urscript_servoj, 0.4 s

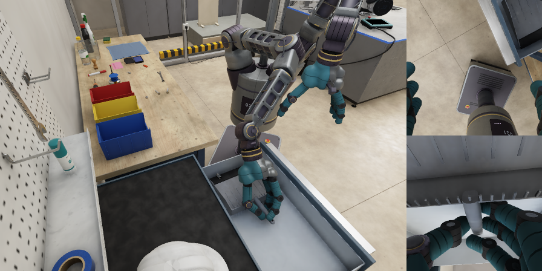R joints -52 92 -69 79 -67 -50 6, 907 211 855, 46 43 -78, -64 77 4, 16, tips 0 -20 231, 37 10 234, 0 24 234, -37 -4 228. L joints -19 8 -21 115 -20 59 116, 539 290 1136, 0 0 -100, 29 -96 0, 202, tips 0 120 232, 37 -117 234, 0 -117 234, -37 -117 234. Torso joints 92. Camera 1485 150 1741, -70 -26 -66, -35 94 0
servoj([-0.9079, 1.6023, -1.2046, 1.3755, -1.1663, -0.8773, 0.1035]) # right
rq_move(235) # right
set_thumb([0.000, -0.020, 0.231]) # right
set_index([0.037, 0.010, 0.234]) # right
set_middle([0.000, 0.024, 0.234]) # right
set_ring([-0.037, -0.004, 0.228]) # right
servoj([-0.3401, 0.1439, -0.3675, 2.0010, -0.3547, 1.0234, 2.0271]) # left
rq_move(0) # left
set_thumb([0.000, 0.120, 0.232]) # left
set_index([0.037, -0.117, 0.234]) # left
set_middle([0.000, -0.117, 0.234]) # left
set_ring([-0.037, -0.117, 0.234]) # left
set_torso([0.092])

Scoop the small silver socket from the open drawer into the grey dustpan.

servoj([-0.8954, 1.6377, -1.2734, 1.2188, -1.4415, -0.9104, 0.3934]) # right
rq_move(254) # right
set_thumb([0.000, 0.001, 0.223]) # right
set_index([0.037, 0.002, 0.230]) # right
set_middle([0.000, -0.002, 0.223]) # right
set_ring([-0.037, -0.004, 0.229]) # right
servoj([-0.3396, 0.1441, -0.3677, 2.0006, -0.3537, 1.0238, 2.0261]) # left
